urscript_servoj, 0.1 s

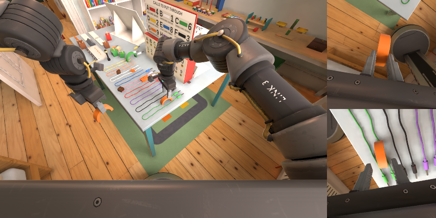R joints 97 -11 -130 55 -58 28 -137, 614 -18 81, 0 -1 -100, 87 49 0, 43. L joints 122 38 -112 135 -71 16 -30, 400 248 232, 0 0 -100, -56 -83 0, 23. Torso joints 677. Base. Head 0 55. Camera 121 0 622, 57 0 -82, 0 -100 0
servoj([1.7000, -0.1896, -2.2666, 0.9667, -1.0174, 0.4929, -2.3971]) # right
rq_move(156) # right
servoj([2.1210, 0.6700, -1.9620, 2.3495, -1.2474, 0.2757, -0.5255]) # left
rq_move(201) # left
set_torso([0.677])
set_base([0.000, 0.000, 0.0000])
set_head([-0.0008, 0.9602])

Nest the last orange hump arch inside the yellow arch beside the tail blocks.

servoj([1.6274, -0.1962, -2.2483, 0.9052, -1.0338, 0.4455, -2.4341]) # right
servoj([2.1242, 0.6722, -1.9605, 2.3544, -1.2478, 0.2779, -0.5222]) # left
rq_move(254) # left
set_base([0.000, 0.000, -0.0003])
set_head([-0.0018, 0.9600])
